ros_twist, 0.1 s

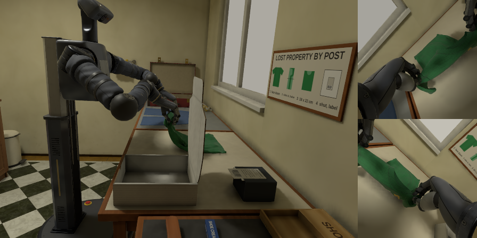R 462 -50 155, 17 4 -98, 96 24 18, 0, tips 18 44 122, 22 60 126, 3 58 125, -12 52 122, -27 53 109. L 445 173 158, 7 -1 -100, -99 9 -7, 0, tips 16 -46 122, 22 -59 126, 4 -56 124, -12 -51 121, -28 -53 110. Base. Camera 495 -1186 442, 0 97 -23, 100 1 5

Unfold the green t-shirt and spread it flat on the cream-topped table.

right_twist: {linear: {x: -0.113, y: -0.010, z: -0.098}, angular: {x: 0.00, y: 0.00, z: 0.00}}
right_gripper: {position: 0.001}
right_thumb: {thumb_x: 0.000, thumb_y: 0.000, thumb_z: 0.000}
right_index: {index_x: 0.000, index_y: 0.000, index_z: 0.000}
right_middle: {middle_x: 0.000, middle_y: 0.000, middle_z: 0.000}
right_ring: {ring_x: 0.000, ring_y: 0.000, ring_z: 0.000}
right_little: {little_x: 0.000, little_y: 0.000, little_z: 0.000}
left_twist: {linear: {x: -0.106, y: -0.008, z: -0.098}, angular: {x: 0.00, y: 0.00, z: 0.00}}
left_gripper: {position: 0.000}
left_thumb: {thumb_x: 0.000, thumb_y: 0.000, thumb_z: 0.000}
left_index: {index_x: 0.000, index_y: 0.000, index_z: 0.000}
left_middle: {middle_x: 0.000, middle_y: 0.000, middle_z: 0.000}
left_ring: {ring_x: 0.000, ring_y: 0.000, ring_z: 0.000}
left_little: {little_x: 0.000, little_y: 0.000, little_z: 0.000}
cmd_vel: {linear: {x: 0.000, y: 0.000}, angular: {z: 0.00}}
